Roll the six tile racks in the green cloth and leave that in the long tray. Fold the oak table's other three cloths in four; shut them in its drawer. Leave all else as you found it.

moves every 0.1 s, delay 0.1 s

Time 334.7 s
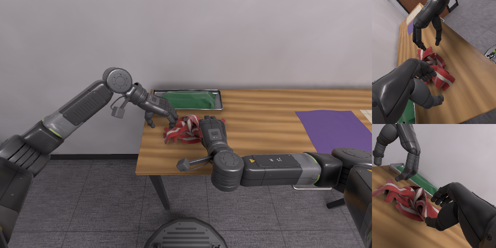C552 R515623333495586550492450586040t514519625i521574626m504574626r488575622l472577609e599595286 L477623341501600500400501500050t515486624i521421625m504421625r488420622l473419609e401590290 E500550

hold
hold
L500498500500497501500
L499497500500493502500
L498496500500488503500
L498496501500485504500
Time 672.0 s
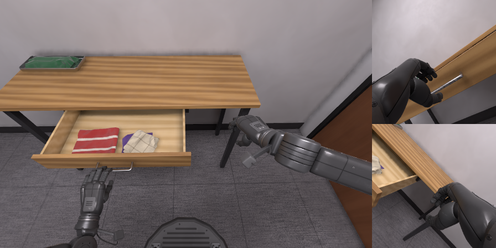C552 R542620328489595529467469589031t515524624i521569625m504570626r488570622l473572609e627581258 L427654305498557582501582443040t515480624i521426625m504425625r488425622l472423609e374595228 E500550

L500501503t500494500i500504500m500505500r500505500l500505500
L500503507r500506500
L501506511i500504500m500505500l500505500
L501508514i500501500m500501500
L501509516t501489497i500505499m500503499
L500509515t500499500i500500501m500501500
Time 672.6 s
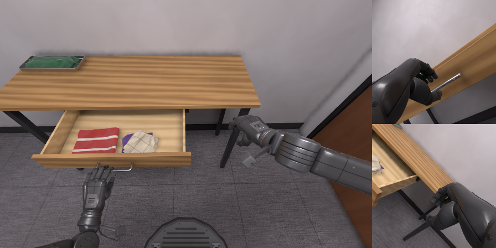C552 R542620328489595529467469589031t515524624i521569625m504570626r488570622l473572609e627581258 L427656308498557582501582443029t515475624i521430625m504431625r488431622l472429609e376597230 E500550

L500507512t501492498i500504499m500503499
L500505509t499506501i500500501m500499500
L500503506
hold
hold
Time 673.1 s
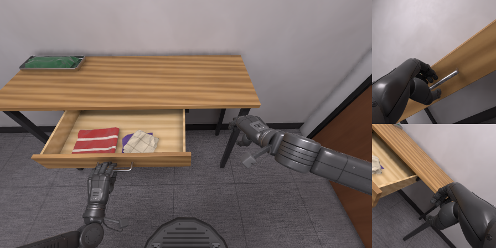C552 R542620328489595529467469589031t515524624i521569625m504570626r488570622l473572609e627581258 L427660313498557582501582443027t515473624i521432626m504432625r488431622l472429609e378600231 E500550

hold
Lt500496500i500507499m500504500r500506500l500505500
hold
Lt500496500i500506499m500504500r500506500l501505500
Lt500497500i500504500m500504500r500506500l501505500
Lt500497500i500504500m500504500r500506500l500505500
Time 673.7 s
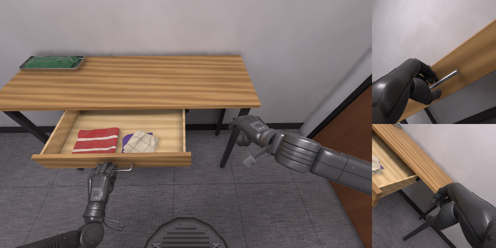C552 R542620328489595529467469589031t515524624i521569625m504570626r488570622l473572609e627581258 L427660313498557582501582443018t515470624i521439625m504436625r488438622l472435609e378600231 E500550

Lt500497500m500504500r500506499l500505500
Lt500496500i500504500m500504500r500506499l500505500
Lt500496500i500504500m500504500r500506500l500505500
Lt500496500i500504500m500504500r500500499l500505500
Lt500496500i500505500m500504500r500499499l500505500
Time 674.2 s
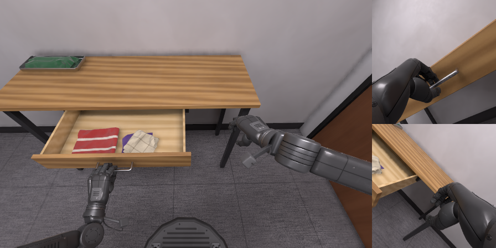C552 R542620328489595529467469589031t515524624i521569625m504570626r488570622l473572609e627581258 L427660313498557582501582443008t515466624i521444625m504442625r487444622l472442609e378600231 E500550

Lt500501500i500499500m500504500
Lm500505500
Lt501493498i499506498m500501499l500503500
Lt502478492i499514495m500504497r501502499
Lt504466484i498520491m501508495r501504498
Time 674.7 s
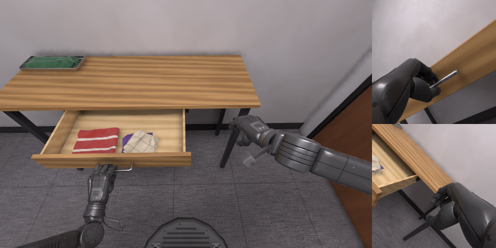C552 R542620328489595529467469589031t515524624i521569625m504570626r488570622l473572609e627581258 L427660313498557582501582443004t515465624i521445625m504446626r487443621l472448609e378600231 E500550

Lt505464481i498522490m501510495r501505498l501503499
L501499499500501500500i497521490r500504499
Lr500503499l501504499
Lr500503499
Lr500504499l502504499
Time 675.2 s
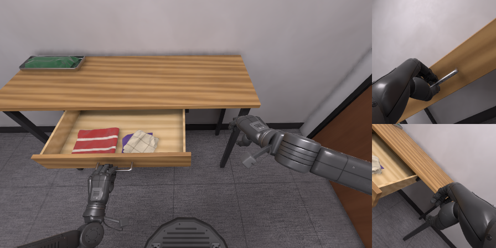C552 R542620328489595529467469589031t515524624i521569625m504570626r488570622l473572609e627581258 L427660314498557582500582443000t515461624i521448625m505447625r488445621l472448610e378600231 E500550

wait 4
L500499500t505465481r501504498l501502499
L500499502
L500498505
L500498509
L500498514
L500498519
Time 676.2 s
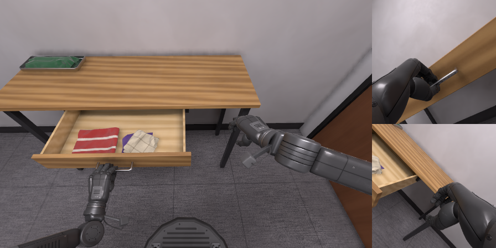C552 R542620328489595529467469589031t515524624i521569625m504570626r488570622l473572609e627581258 L427661316498558581500581442000t515460623i520452624m505453622r488448620l472447610e378601232 E500550

L500496524t505465481i499517491l501504499
L500494528
L499493533
L499493535l501502499
L499493536
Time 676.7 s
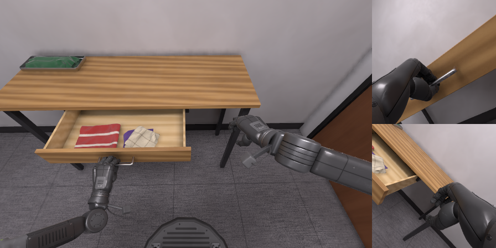C552 R542620328489595529467469589031t515524624i521569625m504570626r488570622l473572609e627581258 L428661326499558582500582442000t514459623i520452624m505453622r488449619l473451609e381604237 E500550

L499493536
L499493536
L499493536
L499493535l500501500
L499493535
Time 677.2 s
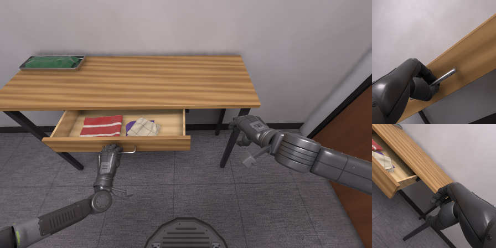C552 R542620328489595529467469589031t515524624i521569625m504570626r488570622l473572609e627581258 L427661339499558582500582442000t514459623i520452624m505453622r488449619l473451609e383606241 E500550

L499493536
L499493536
L499493535
L499493534
L499493532
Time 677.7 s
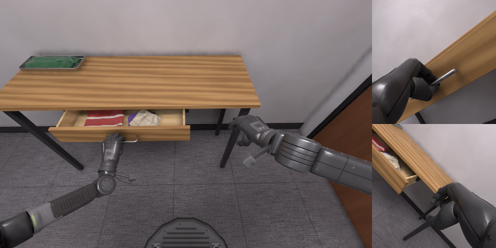C552 R542620328489595529467469589031t515524624i521569625m504570626r488570622l473572609e627581258 L427661353499558582500582442000t514459622i520452624m505453622r488449619l472451609e388609249 E500550

L499493530
L499493528
L499493526
L499492523
L499493520
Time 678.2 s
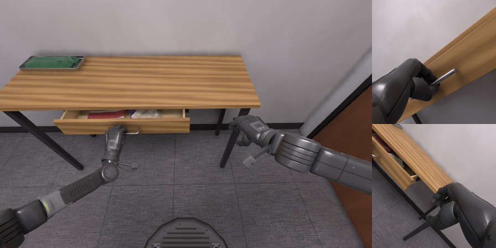C552 R542620328489595529467469589031t515524624i521569625m504570626r488570622l473572609e627581258 L427661363499558582500582442000t514459622i520452624m505453622r488449619l472451609e392611255 E500550

L499493518
L499493516
L499493512
L500492509
hold
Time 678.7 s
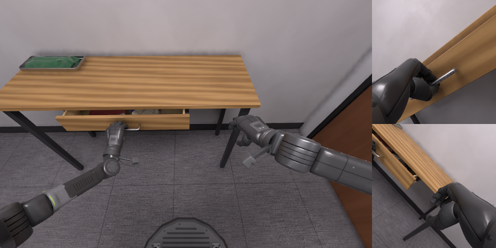C552 R542620328489595529467469589031t515524624i521569625m504570626r488570622l473572609e627581258 L427661368499558582500582442000t514459622i520452624m505453622r488449619l472451609e394611258 E500550

hold
L499493506
L499493508
L499493510
L500492512
L500493512
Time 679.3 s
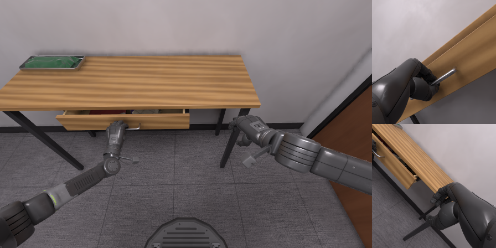C552 R542620328489595529467469589031t515524624i521569625m504570626r488570622l473572609e627581258 L427661369499558582500582442000t514459622i520452624m505453622r488449619l472451609e395612259 E500550

L499493513
L499493512
L499492512
L500492512
L499493513
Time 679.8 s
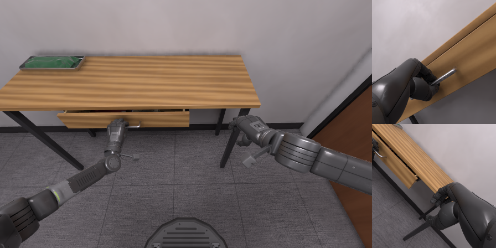C552 R542620328489595529467469589031t515524624i521569625m504570626r488570622l473572609e627581258 L427661372499558582500582442000t514459622i520452624m505453622r488449619l472451609e396612261 E500550

L499493512
L500492512
L500492512
L499492513
L499493512
